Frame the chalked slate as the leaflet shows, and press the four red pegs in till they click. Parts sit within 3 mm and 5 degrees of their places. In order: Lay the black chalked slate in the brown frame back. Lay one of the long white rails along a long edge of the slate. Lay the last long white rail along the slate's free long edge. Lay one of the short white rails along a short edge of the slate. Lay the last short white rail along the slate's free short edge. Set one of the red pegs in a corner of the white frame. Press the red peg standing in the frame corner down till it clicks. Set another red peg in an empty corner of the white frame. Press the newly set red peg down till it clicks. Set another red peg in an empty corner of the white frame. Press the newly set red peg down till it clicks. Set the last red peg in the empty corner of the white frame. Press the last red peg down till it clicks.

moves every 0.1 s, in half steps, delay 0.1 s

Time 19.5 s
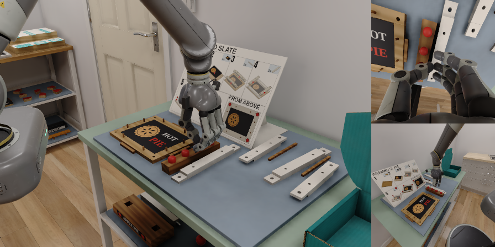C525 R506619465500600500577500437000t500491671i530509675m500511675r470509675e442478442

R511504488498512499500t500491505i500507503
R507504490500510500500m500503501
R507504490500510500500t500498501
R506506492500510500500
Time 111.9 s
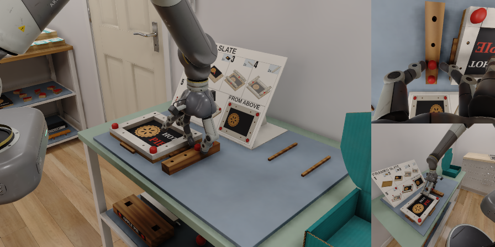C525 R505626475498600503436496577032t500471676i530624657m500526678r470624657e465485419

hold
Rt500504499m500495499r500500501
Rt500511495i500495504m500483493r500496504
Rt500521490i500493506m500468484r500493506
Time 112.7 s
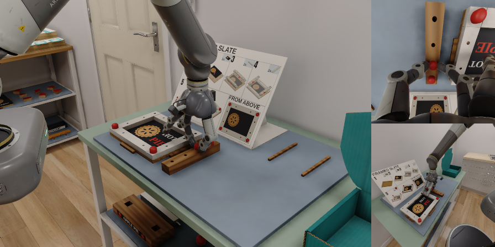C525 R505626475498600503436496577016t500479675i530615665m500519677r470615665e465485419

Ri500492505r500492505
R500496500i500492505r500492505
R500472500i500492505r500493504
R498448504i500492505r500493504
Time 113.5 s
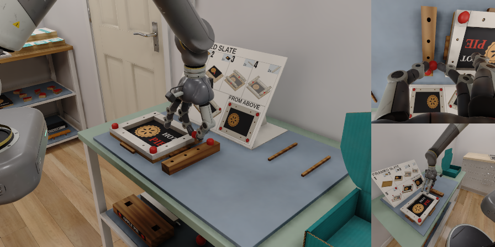C525 R502617479498600503436496577016t500480675i530597675m500519677r470600674e461481419

R450494587r500497501
R449498593i500499500r500496501
R449500593
R448500592
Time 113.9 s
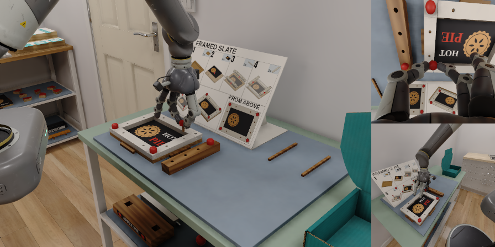C525 R491616500498600503436496577016t500480675i530594676m500519677r470595676e457484432

R448498592
R447500594
R447500594
R448500592
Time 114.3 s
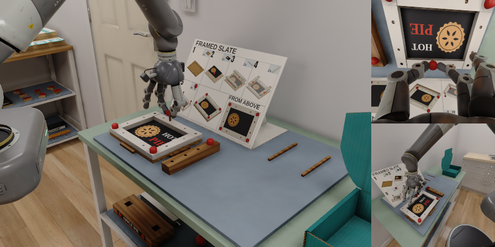C525 R479616521498600502436497577016t500480675i530594676m500519677r470594676e453490445

R449502589
R455504583
R464510565
R474514545
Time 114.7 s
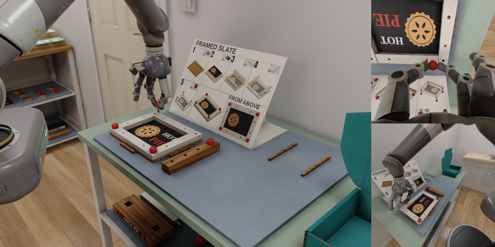C525 R469616540498600502436497577016t500480675i530594676m500519677r470594676e449498457

R486514522
R497510505
hold
hold
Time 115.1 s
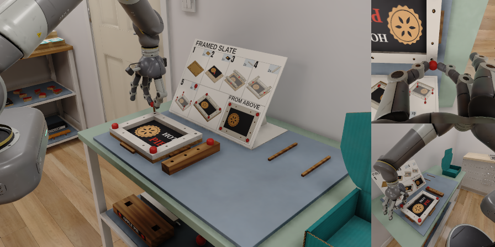C525 R466619544498600502436497577016t500480675i530594676m500519677r470594676e448500459

R500500500
R500500500502500501500
R500500500
hold
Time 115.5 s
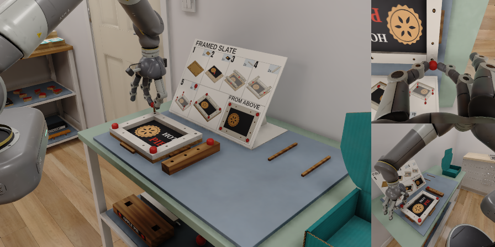C525 R466619544497600503436496577016t500480675i530594676m500519677r470594676e448500459

hold
R501502498
R502504496
R502508496
R501510498
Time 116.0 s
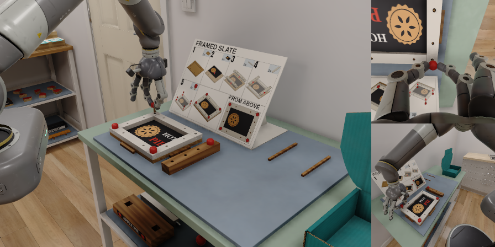C525 R467620544497600504436496577016t500480675i530594676m500519677r470594676e449500459

R500510500
R500508500
R500508500
R500508500
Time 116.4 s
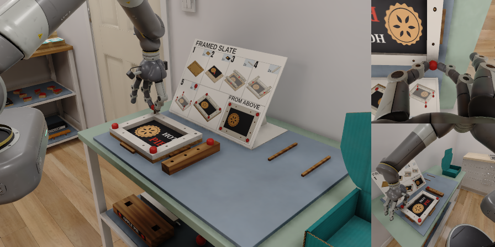C525 R467622544497600503436496577016t500480675i530594676m500519677r470594676e449501460

R500510500
R500510500
R501510498
hold
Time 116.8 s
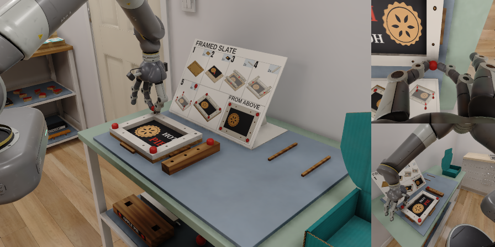C525 R467623544497600504436496577016t500480675i530594676m500519677r470594676e449502460

hold
hold
R500508500
R500512500
R500516500
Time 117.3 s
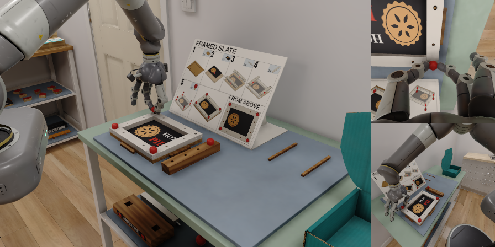C525 R467624544497600504436495577016t500480675i530594676m500519677r470594676e449502460

R498516499
R498516499
Rt500519492m500470486
R500508500t500507498m500489497
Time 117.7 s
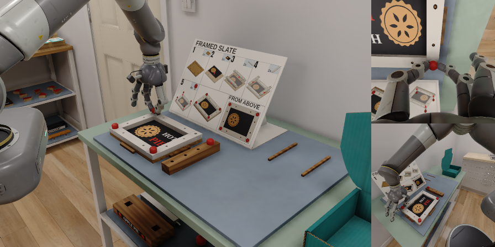C525 R467625544498600504436495577016t500480675i530594676m500519677r470594676e449503460

R500502500t500499500m500501500
R500492500t500498500m500502500
R498480499t500497500m500503500
R495470504t500497500m500503500
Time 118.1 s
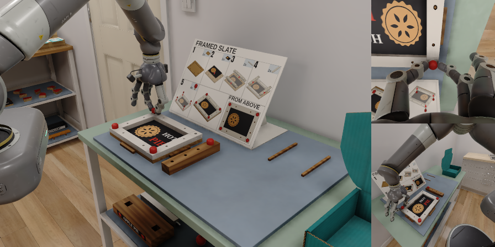C525 R467624544497600503436496577021t500477675i530594676m500521677r470594676e449502460

R491470509t500497500i500502499r500502499
R485482519t500497500i500515492m500503500r500516492
R480494526t500497500i500517491r500520489
R482500522i500516490m500502500
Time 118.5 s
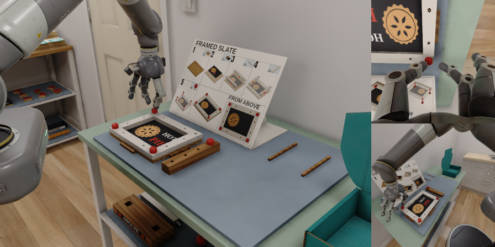C525 R463619548497600504436495577028t500473675i530606670m500525677r470607670e447501461

R488500514i500515490m500502501r500516489
R495504504i500513491
R498510499t500499500i500510492r500508493
R501514498r500503497
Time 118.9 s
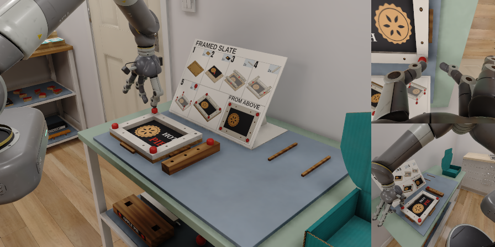C525 R462619550497600503436496577031t500472675i530622660m500527678r470622659e446502462

R501518498t500499501i500503497r500502498
R501522498t500498501i500504496r500505496
R501526498t500497502
R501520498r500503497
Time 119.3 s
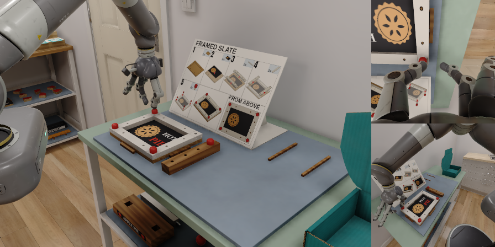C525 R462621549498600503436496577030t500473675i530622660m500527678r470623659e446503463

Rt500496502
hold
hold
R501502498t500495503
R501492498
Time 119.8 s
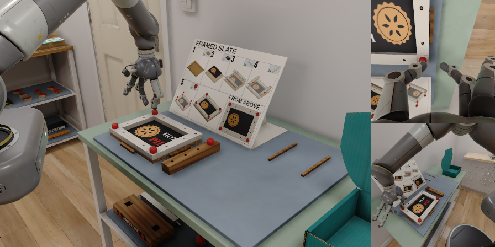C525 R462621549498600503436496577031t500473675i530622660m500527678r470625657e446503463

R501486498
R503484495
R510482485t500501499i500505496
R524482472t500502499
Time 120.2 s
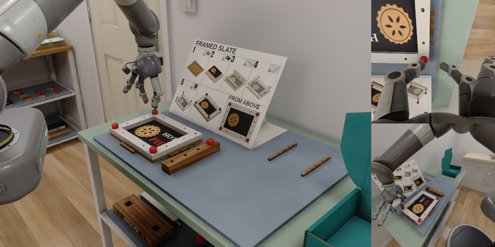C525 R463619548497600503436496577035t500469678i530622660m500527678r470625657e446502462

R538484452i500503497
R549490435t500501499
R558492427t500501499
R561496421
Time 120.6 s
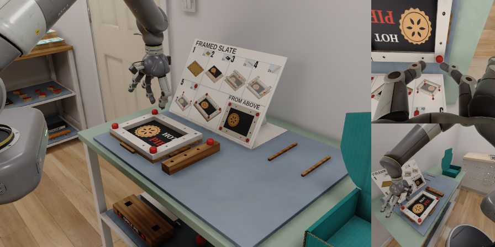C525 R472616537497600504436495577033t500471676i530625656m500527678r470625657e450496455

R563498422498500499500
R563498422
R561498421
R562496420
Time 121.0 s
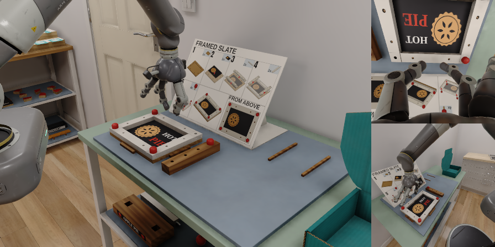C525 R485615520498600504436496577032t500471676i530625656m500527678r470625657e455490444

R564498420
R563498422
R561500421
R561500421
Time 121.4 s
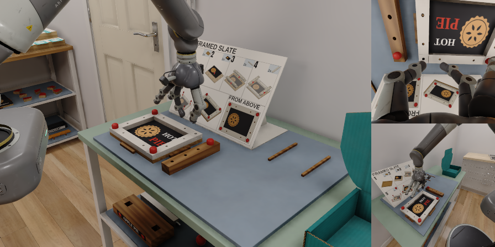C525 R501615500498600503436496577032t500471676i530625656m500527678r470625657e461486430

R559502425
R553504433
R543508448
R530514464
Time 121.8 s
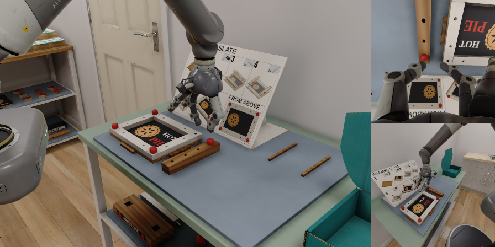C525 R512616485498600503436496577032t500471676i530625656m500527678r470625657e465486422

R515522481
R504528493
R500520500
hold
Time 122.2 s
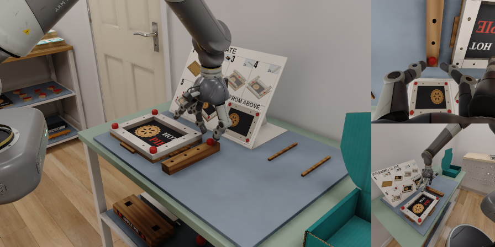C525 R514621483498600503436496577032t500471676i530625656m500527678r470625657e468489421

hold
R498498499500498500500
R500500500
hold
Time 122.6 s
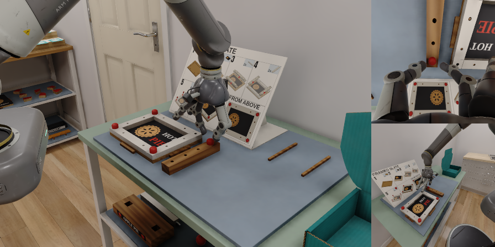C525 R514620483498600503435496576032t500471676i530625656m500527678r470625657e468489421

R500502500
R500508500500502500500
R500516500
R500520500
R501520498
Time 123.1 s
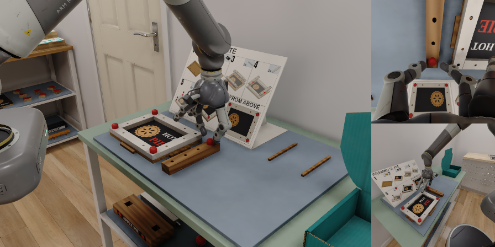C525 R514623483498600503436496577032t500471676i530625656m500527678r470625657e469490422

R501516498
R500510500
R500506500
hold
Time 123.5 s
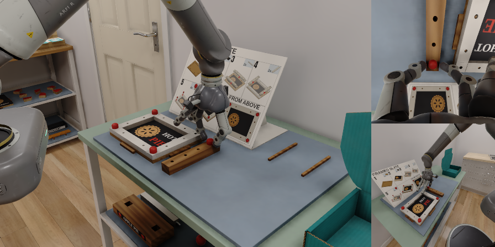C525 R514626483498600503436496577032t500471676i530625656m500527678r470625657e470492423

hold
Rt500504500m500495500
Rt500512500m500488500
Rt500506498i500497502m500490497r500498502
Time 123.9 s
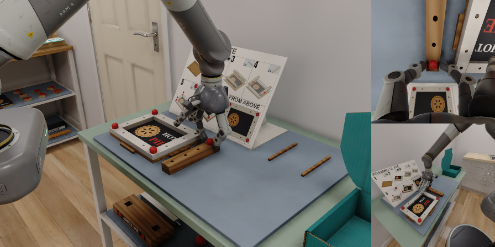C525 R514626483498600503436496577028t500473676i530625656m500524678r470625657e470492423

Rt500502500i500500501m500497500r500501500
Rt500507498i500498501m500488496r500498501
Rt500517494i500496504m500474489r500495504
Rt500527488i500493506m500461479r500492507
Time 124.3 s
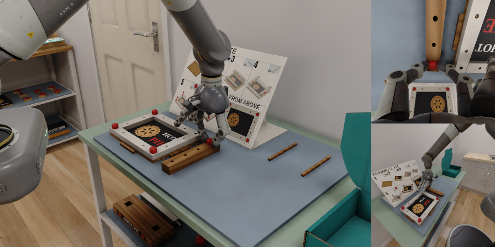C525 R514626483498600503436496577018t500477676i530623658m500519678r470622659e470492423

Ri500492506m500460478r500493505
Rt500525488i500492506r500495504
Ri500492506r500495504
Ri500492505r500493505
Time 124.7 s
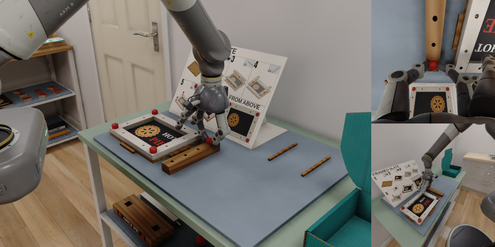C525 R514626483498600503436496577016t500480675i530614665m500519678r470613667e470492423

Rt500524489i500492505r500496502
Ri500492505m500459478r500498501
R500494500i500492505r500499501
R500472500i500492504r500495503
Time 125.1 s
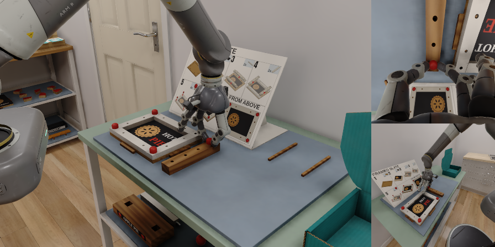C525 R514626483498600503436496577016t500480675i530604672m500519678r470608670e470492423

R497450501i500493503r500495503
R493452510i500495502r500498501
R486470522i500497502r500499501
R477486540
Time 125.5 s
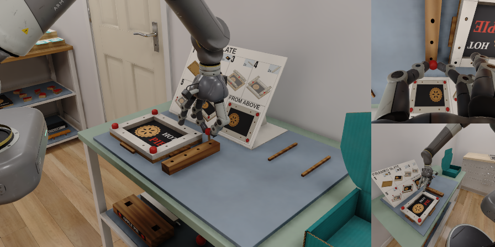C525 R513617485498600503436496577016t500480675i530596676m500519678r470604673e466487422

R467492550r500499500
R465496554i500499500r500504497
R467500550r500504497
R475508539r500498501
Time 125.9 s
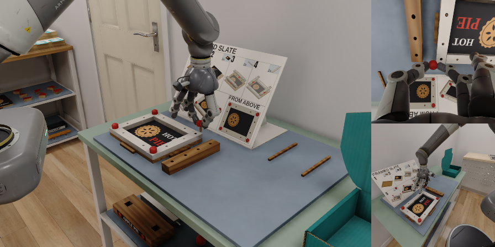C525 R506616497498600503436496577016t500480675i530594677m500519678r470606671e464488428

R483514527
R491514513
R498512504
hold
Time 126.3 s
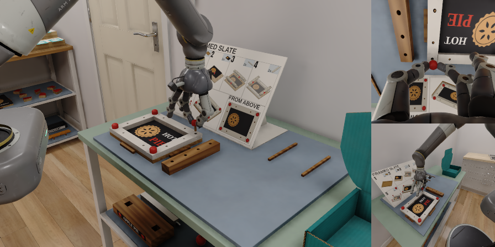C525 R504618500498600503436496577016t500480675i530594676m500519678r470602674e464489431

Rr500498501
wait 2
R498500499
R498504499
R497506501
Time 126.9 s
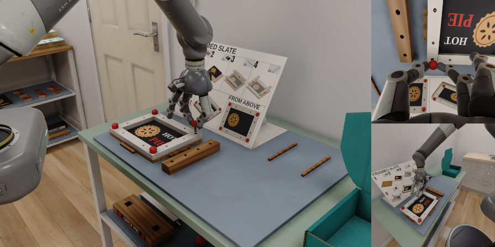C525 R503619500498600503436496577016t500480675i530594676m500519678r470600674e464490431

R500508500
R500508500
R500510500
R500510500
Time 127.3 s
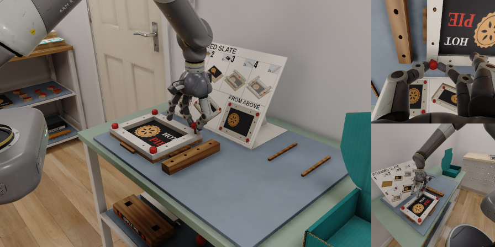C525 R503621500498600503436496577016t500480675i530594676m500519678r470600674e464491432

R500508500
R500508500
R498510499
R500510500
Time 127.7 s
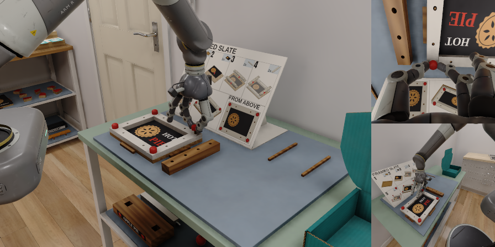C525 R503623500498600503436496577016t500480675i530594676m500519678r470600674e465492432

hold
hold
hold
R498508499
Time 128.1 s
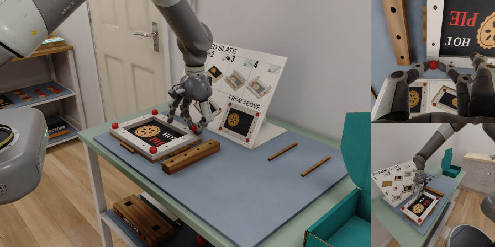C525 R503623500498600503436496577016t500480675i530594676m500519678r470600674e465492433

R498512499
R498516499
R498516499
hold
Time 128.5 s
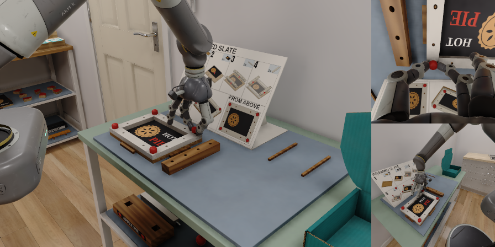C525 R503625500498600503436496577016t500480675i530594676m500519678r470600674e465493433

Rt500518493m500468485r500499500
R498508499t500506498m500488496
R498502499t500499500m500501500r500501500
R500492500t500498500m500502500r500501500
R498480499t500497500m500503500
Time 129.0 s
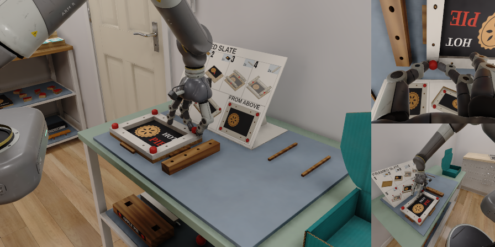C525 R503624500498600503436496577020t500477675i530594676m500521678r470601674e465492433

R495470504t500497500m500503500
R491470509t500495500i500514492m500505500r500512493
R484482519i500520489r500514491
R478496525t500497501i500520488r500512492
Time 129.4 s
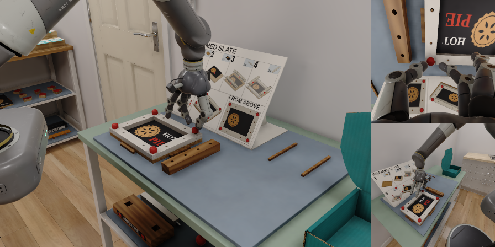C525 R501619502498600503436496577029t500473675i530606670m500525678r470610669e463490433

R482500522i500517488r500513490
R488502514i500511491r500513489
R495506504i500508494
R500510500r500508493
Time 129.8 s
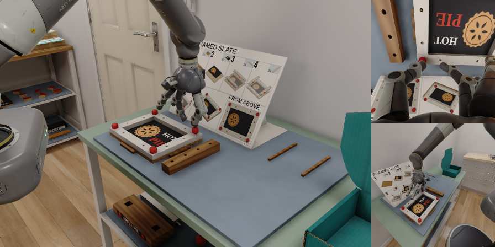C525 R498619506498600503436496577031t500472676i530623658m500526678r470619662e462490435

R501512498r500503497
R501518498t500499500r500505496
R501524498r500504496
R501526498t500497501r500505496
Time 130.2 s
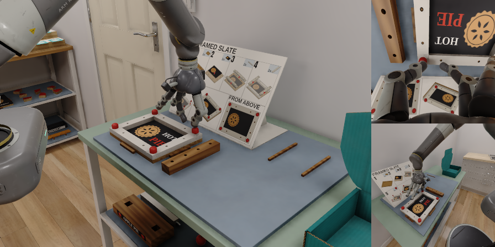C525 R499621505498600502436497577029t500473675i530624657m500526678r470621660e462491436

Rr500505496
Rt500496502r500503497
Rt500495502
Rr500501499
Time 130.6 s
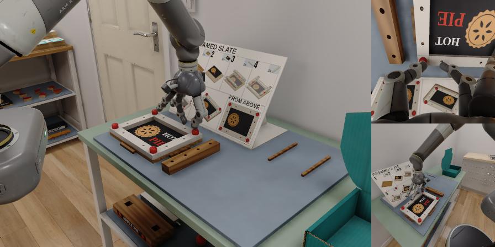C525 R499621505499600502436497577029t500474674i530624657m500526678r470623658e462491436

R500512500t500494503i500500499r500503497
R500502500
R500492500t500489503i500501499m500505500
R501482498t500480502m500513500
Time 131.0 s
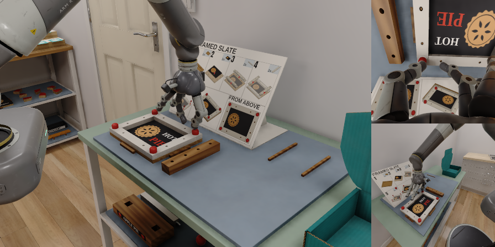C525 R499621506498600502436497577035t500469677i530624657m500527678r470623659e462491435

R499474497t500477500m500519500
R489460499t500487499
R478448500t500495499
R466434500498500499500t500501499m500503500
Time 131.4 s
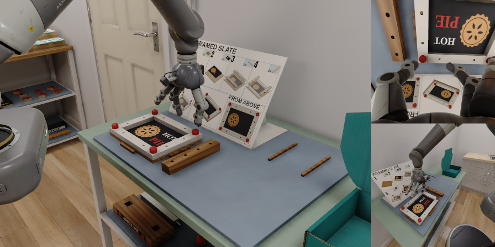C525 R497614506498600503436496577070t500451677i530625657m500544678r470622659e461488434

R457428500
R454428501496500500500
R456432502
R458438503
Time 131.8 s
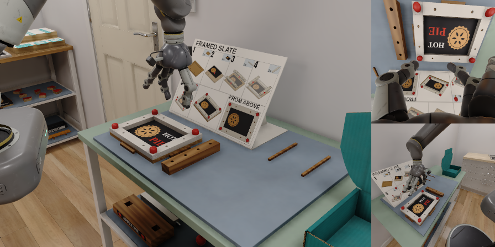C525 R488598506499600502436498577069t500452676i530625657m500545678r470622659e452478430

R462446500498500499500
R469456500
R472464501
R478476500497500501500
